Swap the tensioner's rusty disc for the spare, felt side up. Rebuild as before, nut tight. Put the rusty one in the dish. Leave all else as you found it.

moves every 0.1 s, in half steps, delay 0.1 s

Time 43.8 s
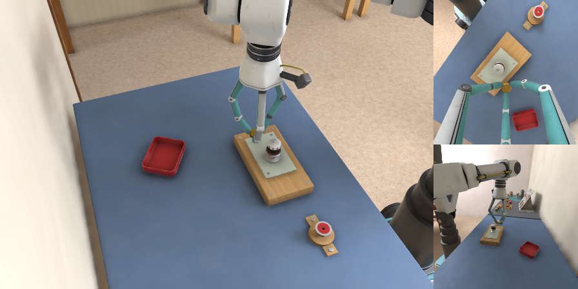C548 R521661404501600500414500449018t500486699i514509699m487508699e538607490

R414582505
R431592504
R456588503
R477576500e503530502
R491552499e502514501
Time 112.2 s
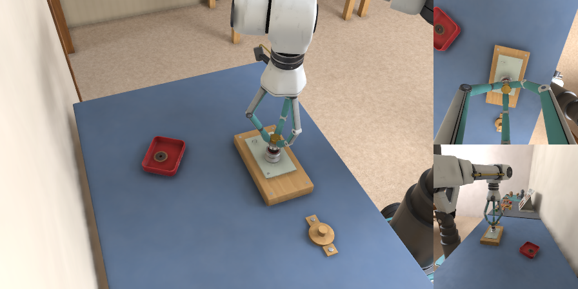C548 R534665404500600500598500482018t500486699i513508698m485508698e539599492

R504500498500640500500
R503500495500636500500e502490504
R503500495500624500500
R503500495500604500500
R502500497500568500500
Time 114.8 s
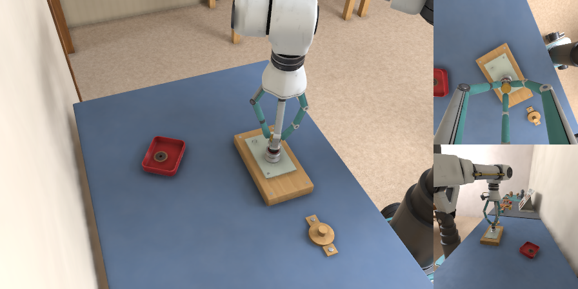C548 R534665404500600500584500445025t500482699i517510699m482510698e539600492

R504496498500364500500t500497500m500500501
R501496498500364500500i501500500m499501501e501508506
R503498499500364500500
R503498499500364500500t500499500
R503498499500364500500m499501500
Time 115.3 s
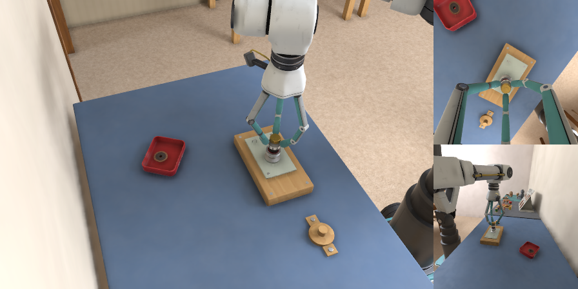C548 R534665404500600500591500542028t500479699i518510699m482510699e539601491

R501498498500364500500e501508506
R502496497500366500500
R504498498500366500500
R504498498500364500500
R503498499500364500500e502508508
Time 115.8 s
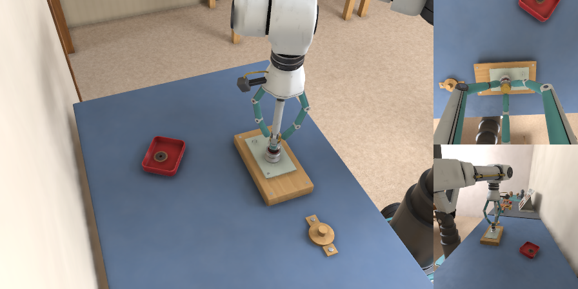C548 R534665404500600500513500599029t500479699i518510699m482511699e539602491

R503496499500364500500
R501496498500364500500
R504496498500364500500
R502498497500364500500e501508506
R503498499500364500500
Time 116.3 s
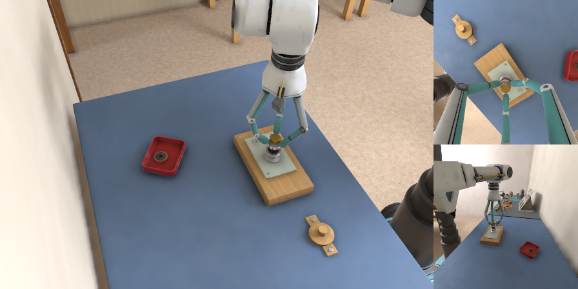C548 R534665404500600500422500563029t500479699i518510699m482511699e538604491

R503498499500364500500
R503498499500364500500e503506507
R501498498500366500500
R501496498500366500500
R503496499500364500500
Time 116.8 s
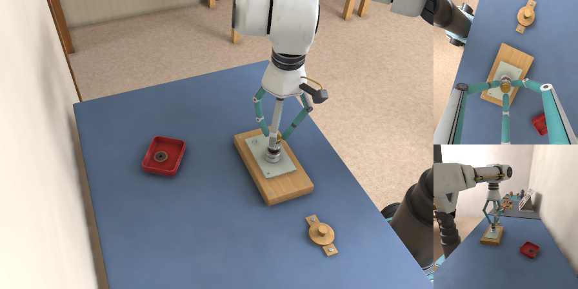C548 R534665404500600500406500467029t500479699i518510699m482511699e538605491

R503498499500372500500
R504498498500408500500
Re502496501
hold
hold
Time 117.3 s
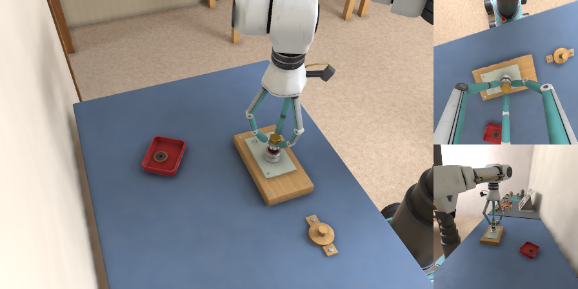C548 R534664404500600500458500409029t500479699i518510699m482511699e538606491

hold
Rt500502500i499499500m502499500
Rt500504500i497498500m503498500
R503498499500502500500m503498500
R503498499500510500500t500504500i497498500m503498500
R501498498500548500500t500499500i497498500m503498500
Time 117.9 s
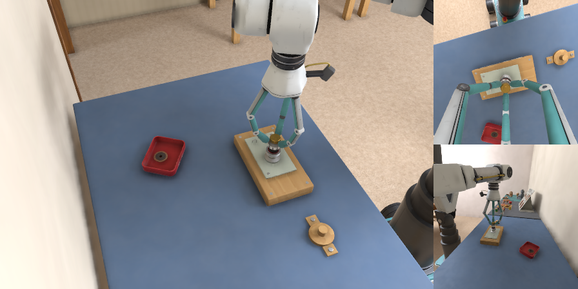C548 R534664404500600500458500409023t500482699i515509699m484509699e538606491

R501498498502590501500t500499500i496498500m504498500
R501498498502622501500t500503499i497499499m502498499
R503498499502632501500t500509498i491496497m508495497
R503498499500634500500t500513496i486493494m513491494e503494507
R503498499500636500500t500513496i483492494m515490494
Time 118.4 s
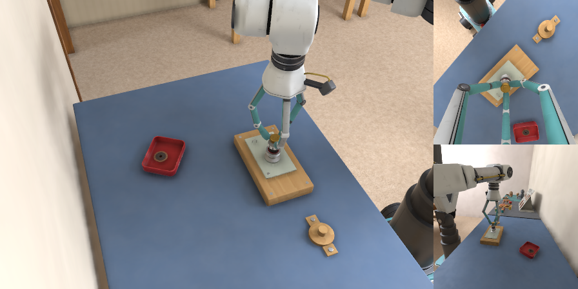C548 R534665404500600501413500451020t500483699i515507699m487509699e538606490

R501498498500636500500i483492494
R503496499500636500500
R503496499500636500500t500513496m515490494
R503496499500636500500e505492508
R501498498502636501500
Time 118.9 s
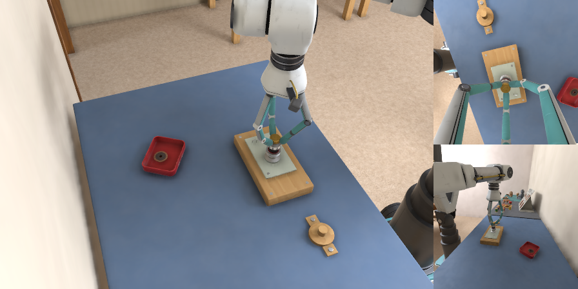C548 R534665404501600500412501548018t500484699i514507699m488509699e538604491

R501498498502636501500
R502498497502636501500
R501498498499636502500
R503496499499636502500e505492508
R503496499500636500500
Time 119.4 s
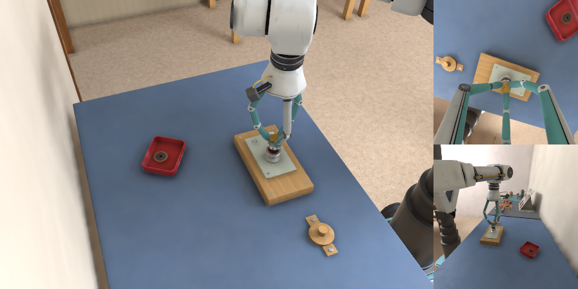C548 R534665404501600500494500600018t500485699i513507699m487509699e539603491

R503498499500636500500
R501498498500636500500
R503498499502634501500e502492504
R501498498500634500500
R501498498500636500500
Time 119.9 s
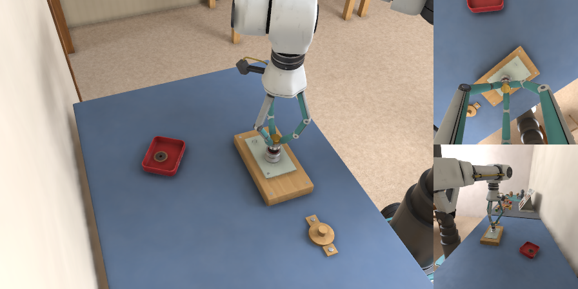C548 R534665404500600499581500558018t500485699i514507699m487509699e539602492

R503498499500636500500
R503498499500636500500t500511496i482492493e503488502
R503498499501636498500
R503498499500636500500
R502498497500636500500
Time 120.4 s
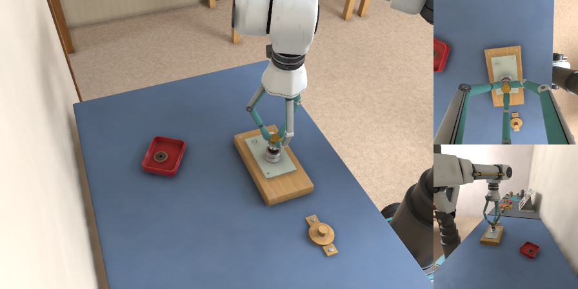C548 R534665404500600499592500462018t500485699i514508699m487509699e539599492

R502498497500636500500
R502498497500628500500e502492501
R501498498500590500500
R501496498500548500500
hold
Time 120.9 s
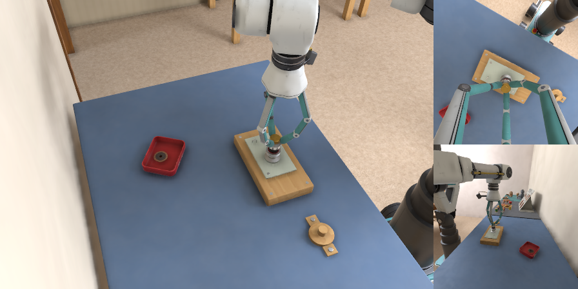C548 R534665404500600500523500403018t500485699i514508699m488509699e539597492

hold
hold
R501498498500498500500t500509497i487494495m512493495
R501498498500490500500t500503499i495498499m504498499
R503498499500454500500t500499500i501500500m499500500
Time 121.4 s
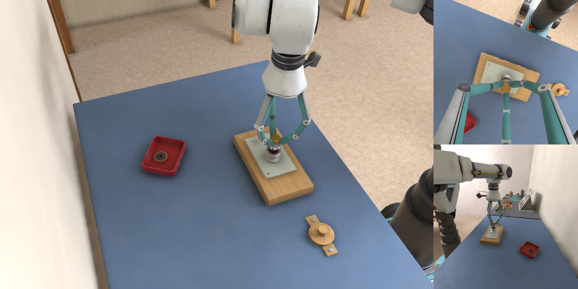C548 R534665404500600500517500401018t500485699i514508699m488509699e540597492

R504498498500412500500t500499500i501501500m499501500
R504498498502378501500t500498500i501501500m498501500
R504498498502366501500t500498500i502500500m499502500e500510504
R503498499500364500500t500498500i502500500m498501500
R503498499500364500500i502501500m498501500
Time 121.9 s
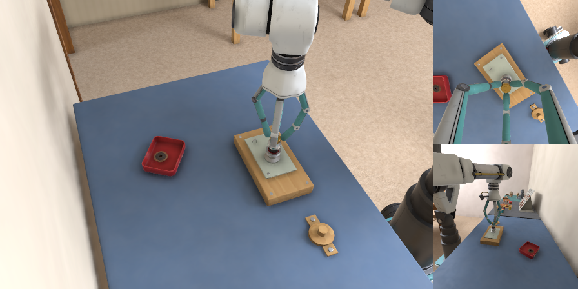C548 R534665404500600500578500437024t500481699i516509700m485511699e539599492

R503498499500366500500t500499500m498500500e501510506
R501498498500364500500t500499501i501501500m498500500
R502496497500364500500t500498501
R501498498500364500500e501508506
R503498499499364502500
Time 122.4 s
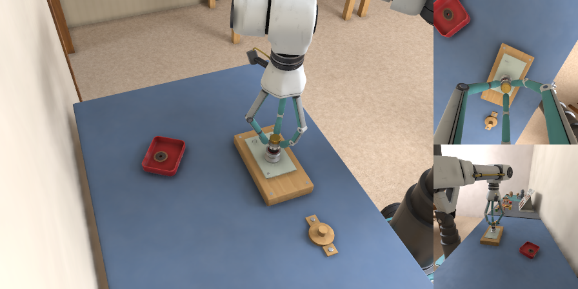C548 R534665404501600500591499542029t500479700i518510700m482511699e539601491

R503498499499364502500
R504498498500364500500
R501498498500366500500
R502498497500366500500e501506503
R503498499500364500500
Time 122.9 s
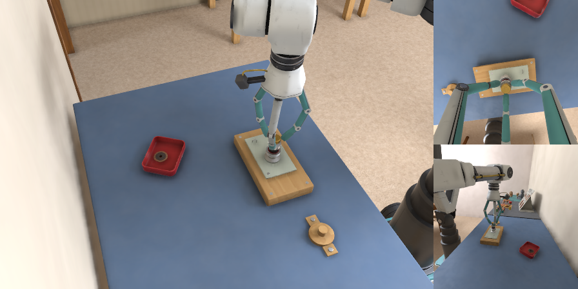C548 R534665403501600500523500597030t500479700i518510700m482511699e539603491

R504498500500364500500
R503498499500364500500
R504498498500364500500
R502496497500364500500e501504503
R504498498500364500500
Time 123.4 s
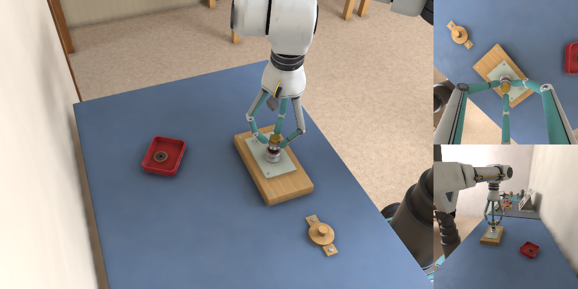C548 R534665404500600500429500571030t500479700i518510700m482511699e538604491

R501498498500364500500
R503498499500364500500
R503498499500364500500e502504504
R503498499500364500500
R503498499500364500500
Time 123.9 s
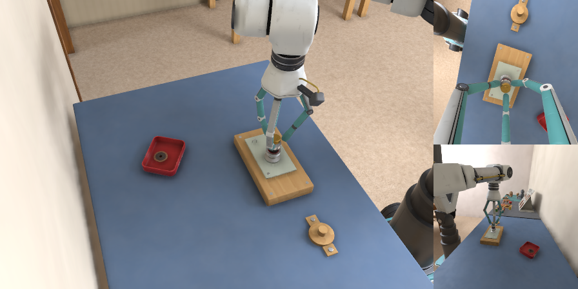C548 R534665404500600500403500477030t500479700i518510700m482511699e538605491

R501498498500366500500
R501498498500372500500
R502498497500410500500
R504498498500452500500
hold
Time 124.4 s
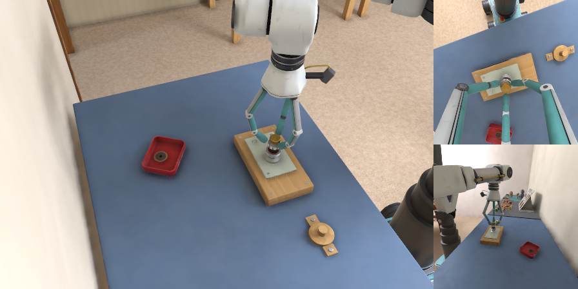C548 R534665404500600500455500411030t500479700i518510700m482511699e538606491

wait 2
R503496499500502500500t500503500i497499500m502498500
Rt500506500i495498500m503497500
R503496499500504500500i495497500m504497500
R502498497500510500500t500506500i495497500m504498500
R502498497500548500500t500501499i500500499m504498500e502492504
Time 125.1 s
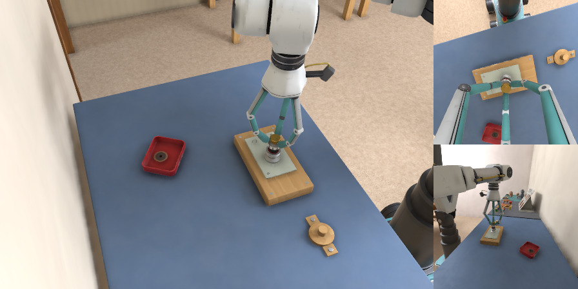C548 R534665404500600500457500410022t500483700i515509700m485509699e538607491

R502498497500588500500t500505498i495497498m504498499
R501498498500620500500t500510496i488494495m510494496
R503500499500632500500t500512496i486493495m511492495
R503498499502636501500
R503498499502636501500i488494496m509492496
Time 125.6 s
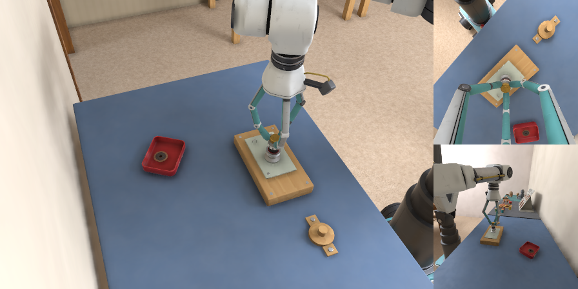C548 R534665404500600500413500451019t500484699i514507699m487509699e538605491

R501498498502636501500m509491496e501494506
R501498498500636500500
R501498498500636500500
R501498498500636500500
R503498499500636500500e505492508
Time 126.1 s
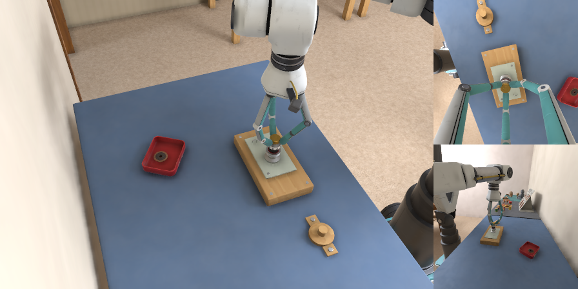C548 R534665404501600500412500548019t500484699i514507699m487508699e538604491

R503498499499636502500
R503498499499636502500
R503498499502636501500
R501498498500636500500
R502498497500636500500e502492504
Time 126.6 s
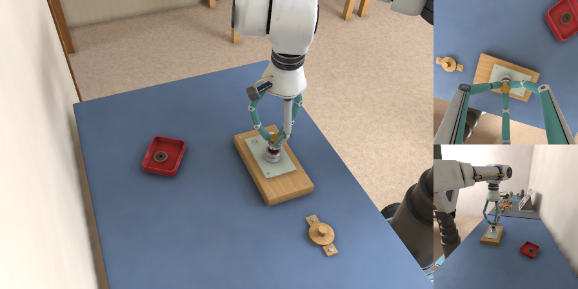C548 R534665404500600500495500600019t500484699i513508699m486508699e539603492

R501498498500636500500m510490495
R503498499500636500500
R501498498500636500500
R501498498500634500500
R502498497500634500500e503488502
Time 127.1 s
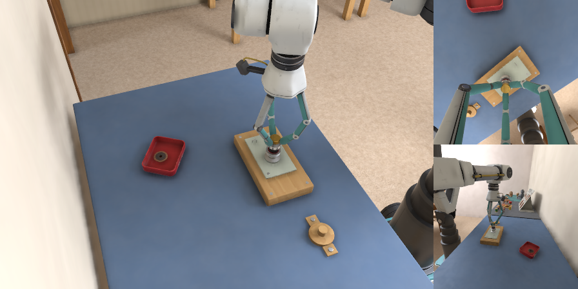C548 R534665404500600500582500558019t500485699i513508699m486508699e539602492

R502498497500636500500
R501498498500636500500
R501498498500636500500t500512497i486491495m513489495
R501498498500636500500
R501498498500636500500t500512496i485491494m514488494
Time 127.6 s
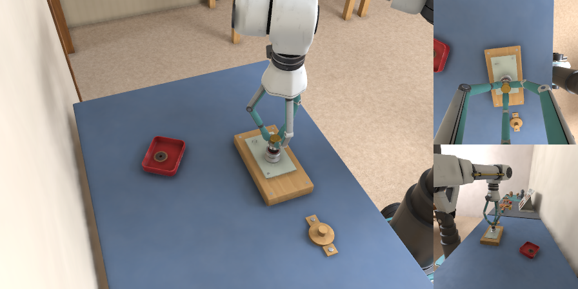C548 R534665404500600499588500452018t500485699i513508699m486508699e539599492

R502498497500636500500t500514495i483490493m515487493e502490504
R501498498500628500500
R503498499500590500500
R503498499500548500500
hold
